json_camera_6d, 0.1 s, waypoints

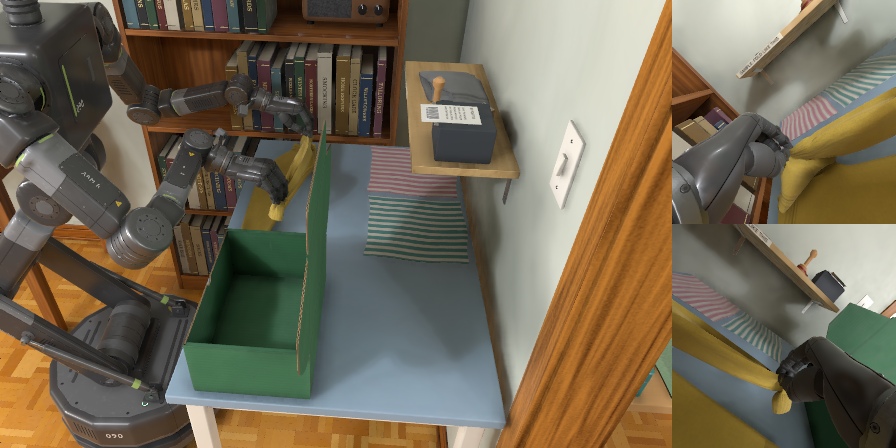R -141 -71 1309, 46 73 50, 88 -29 -38, 0, tips 15 50 120, 20 59 126, 4 57 126, -12 51 122, -28 53 109. L -88 -262 1557, 48 71 51, -88 34 34, 0, tips 16 -52 120, 23 -59 126, 3 -51 124, -12 -50 122, -28 -51 109. Base. Camera 1623, 1 -78 -62
{"right": {"position": [-0.141, -0.071, 1.309], "rotation": [0.136, -0.616, 0.776, 0.877, -0.290, -0.383], "gripper": 0.000, "thumb": [0.015, 0.050, 0.120], "index": [0.020, 0.059, 0.126], "middle": [0.004, 0.057, 0.126], "ring": [-0.012, 0.051, 0.122], "little": [-0.028, 0.053, 0.109]}, "left": {"position": [-0.088, -0.262, 1.557], "rotation": [-0.068, 0.612, -0.788, -0.877, 0.340, 0.340], "gripper": 0.000, "thumb": [0.016, -0.052, 0.120], "index": [0.023, -0.059, 0.126], "middle": [0.003, -0.051, 0.124], "ring": [-0.012, -0.050, 0.122], "little": [-0.028, -0.051, 0.109]}, "base": [0.000, 0.000, 0.000]}

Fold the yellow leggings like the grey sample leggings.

{"right": {"position": [-0.110, -0.070, 1.303], "rotation": [0.131, -0.614, 0.778, 0.913, -0.230, -0.336], "gripper": 0.000, "thumb": [0.020, 0.078, 0.102], "index": [0.020, 0.033, 0.114], "middle": [0.004, 0.045, 0.119], "ring": [-0.012, 0.052, 0.122], "little": [-0.028, 0.054, 0.109]}, "left": {"position": [-0.057, -0.261, 1.552], "rotation": [-0.047, 0.617, -0.786, -0.916, 0.288, 0.280], "gripper": 0.000, "thumb": [0.021, -0.077, 0.102], "index": [0.020, -0.033, 0.114], "middle": [0.005, -0.044, 0.119], "ring": [-0.012, -0.050, 0.122], "little": [-0.027, -0.052, 0.109]}, "base": [0.000, 0.000, 0.000]}
